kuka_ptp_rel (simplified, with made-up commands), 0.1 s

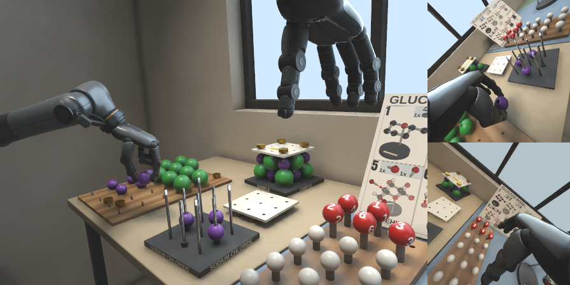R joints -5 135 -15 134 65 -21 72, 502 -340 293, 0 0 -100, 100 0 0, 96, tips 17 -13 122, 29 106 123, 6 107 125, -18 107 121. L joints 3 42 -39 130 19 -67 26, 449 108 113, 0 0 -100, -87 49 0, 14, tips 15 -25 123, 25 -66 125, 6 -45 64, -13 -42 57. Torso joints 735. Base. Camera 174 -570 329, 57 80 -20, 80 -59 -8

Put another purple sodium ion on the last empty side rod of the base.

R: PTP_REL {A1 -0.07, A2 -0.01, A3 0.07, A4 -0.03, A5 0.02, A6 -0.01, A7 -0.01}
L: PTP_REL {A1 2.44, A2 -2.81, A3 -2.49, A4 -0.45, A5 -1.91, A6 -2.79, A7 1.59}
L: GRIP(0.0)
